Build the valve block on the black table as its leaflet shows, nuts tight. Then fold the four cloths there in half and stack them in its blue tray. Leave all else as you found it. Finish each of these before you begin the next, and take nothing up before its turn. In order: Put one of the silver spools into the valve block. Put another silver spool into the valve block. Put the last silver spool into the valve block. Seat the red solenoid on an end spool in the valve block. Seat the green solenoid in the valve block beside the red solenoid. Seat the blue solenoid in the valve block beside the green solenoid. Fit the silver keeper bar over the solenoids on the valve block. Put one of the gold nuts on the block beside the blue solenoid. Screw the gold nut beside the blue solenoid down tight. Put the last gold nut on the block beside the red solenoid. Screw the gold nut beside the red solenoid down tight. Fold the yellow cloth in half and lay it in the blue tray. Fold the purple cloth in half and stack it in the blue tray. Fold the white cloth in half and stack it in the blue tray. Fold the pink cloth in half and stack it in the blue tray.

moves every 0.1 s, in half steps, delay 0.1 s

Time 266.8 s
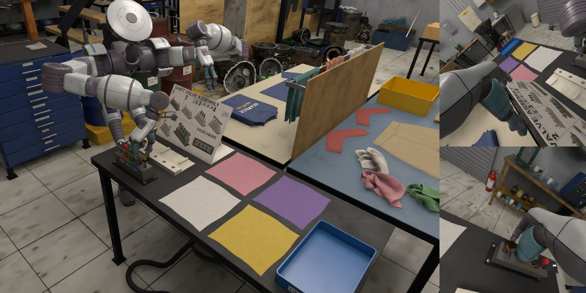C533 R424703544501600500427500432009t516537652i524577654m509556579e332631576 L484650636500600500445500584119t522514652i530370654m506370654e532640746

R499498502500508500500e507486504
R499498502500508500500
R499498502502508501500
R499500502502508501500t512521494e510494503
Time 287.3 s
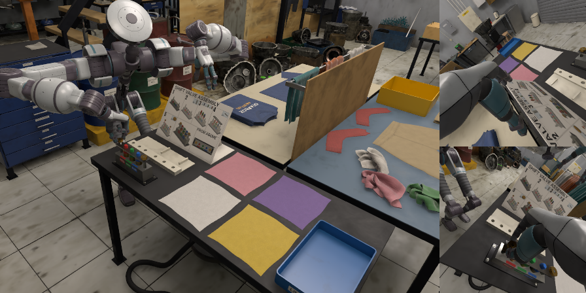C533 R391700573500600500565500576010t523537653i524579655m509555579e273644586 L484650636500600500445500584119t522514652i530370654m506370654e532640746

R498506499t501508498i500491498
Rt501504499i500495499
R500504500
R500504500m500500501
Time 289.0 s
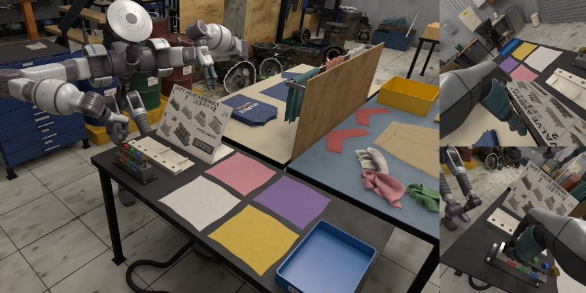C533 R391702573500600500565500576010t523537653i523581655m509555580e273645586 L484650636500600500445500584119t522514652i530370654m506370654e532640746

Rt490498500i509501500m500500503
Rt485504500i515496500m500500503
Rt484508500i515492500
Rt490509500i509492500m500500502
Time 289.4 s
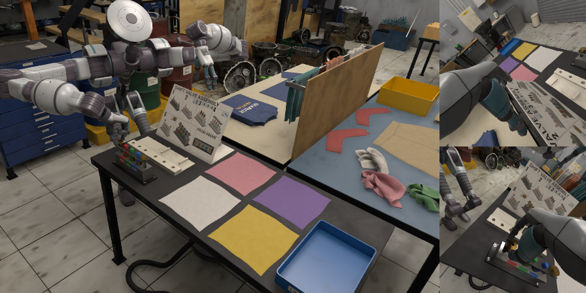C533 R391702572500600500565500576012t511536653i536582655m509555584e273645586 L484650636500600500445500584119t522514652i530370654m506370654e532640746

Rt498509500i501492499
Rt505510500i496491499m500500501
Rt508509499i495491498m500500501
Rt508506500i496495499
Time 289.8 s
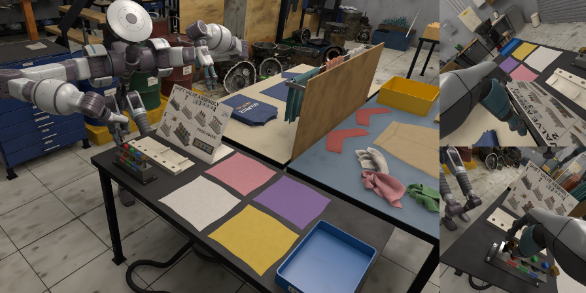C533 R391702572500600500565500576000t506544654i539572655m509555586e273645586 L484650636500600500445500584119t522514652i530370654m506370654e532640746

Rt508505499m500500501
Rt509504499i495497498
Rt510504499i494498498
Rt511504498i493498498m500500501
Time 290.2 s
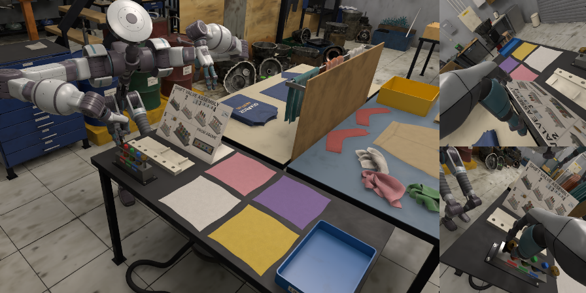C533 R391702572500600500565500576002t509542654i536574655m509555586e273645586 L484650636500600500445500584119t522514652i530370654m506370654e532640746

Rt512505498i493496498
Rt511506498i493495498
Rt509507498i494494498
Rt507508498
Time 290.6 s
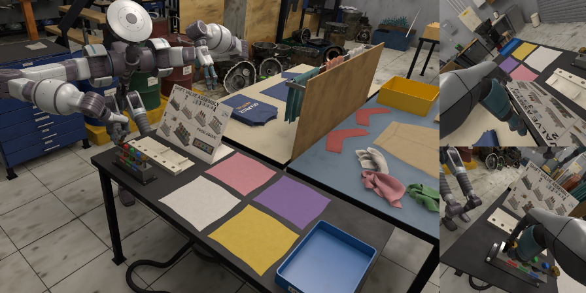C533 R391702573500600500565500576008t520538654i527578655m509555587e273645586 L483650636500600500445500584119t522514652i530370654m506370654e532640746

Rt502498500i497502500
Rt500495500i499505500
Rt498495500i500505500
Rt493498500i506502500
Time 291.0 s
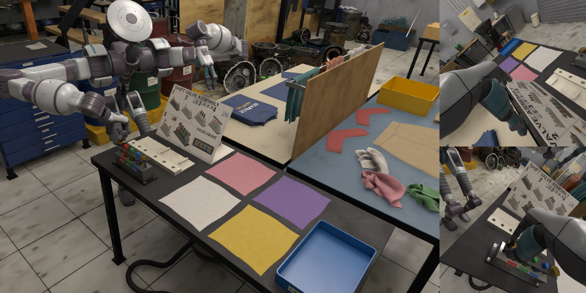C533 R391702573500600500565500576013t523535654i523582655m509555587e273645586 L484650636500600500445500584119t522514652i530370654m506370654e532640746

Rt487502500i513498500
Rt483507500i516493500
Rt487509500i512491500
Rt495509499i505492499
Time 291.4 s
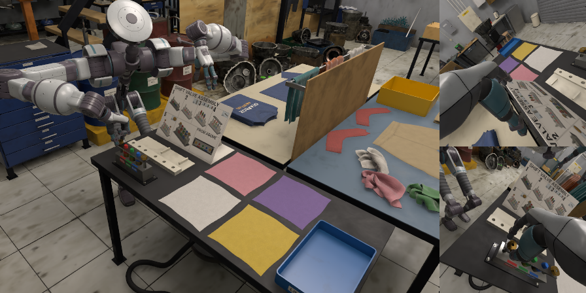C533 R391702572500600500565500576010t507537654i539579655m509555587e273645586 L484650636500600500445500584119t522514652i530370654m506370654e532640746

Rt503510499i498491499
Rt507510499i495491498
Rt508507500i495494499
Rt508505500i496497499
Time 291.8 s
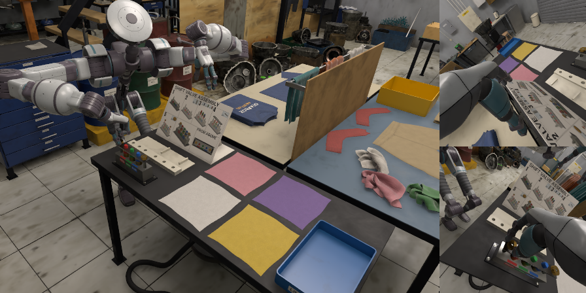C533 R391702572500600500565500576000t506544654i539571654m509555587e273645586 L484650636500600500445500584119t522514652i530370654m506370654e532640746

Rt509505499i496497498
Rt510504499i495498498
Rt511505498i494498498
Rt512505498i493497498
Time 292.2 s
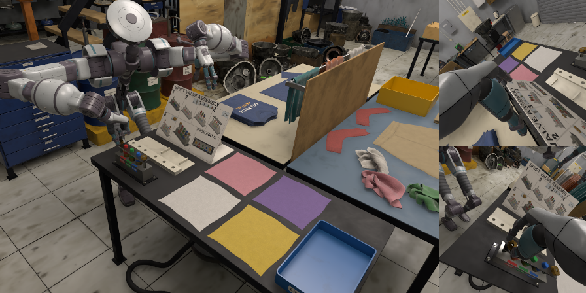C533 R391702572500600500565500576004t510541654i535574655m509555587e273645586 L484650636500600500445500584119t522514652i530370654m506370654e532640746

Rt512506498i493496498
Rt511507498i494494498
R500500500t509508498i495493498
Rt504499500i496501500
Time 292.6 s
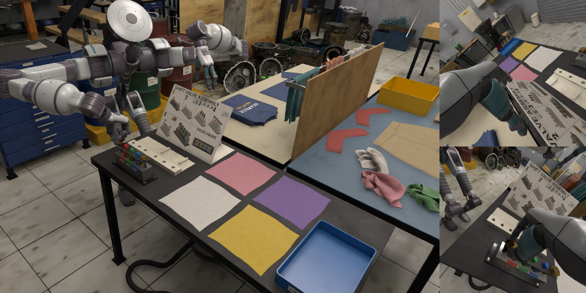C533 R391702572500600500565500576009t520538654i526579655m509555587e273645586 L484650636500600500445500584119t522514652i530370654m506370654e532640746

Rt502496500i498504500
Rt501495500i500505500
Rt497497500i504503500
Rt489500500i510500500
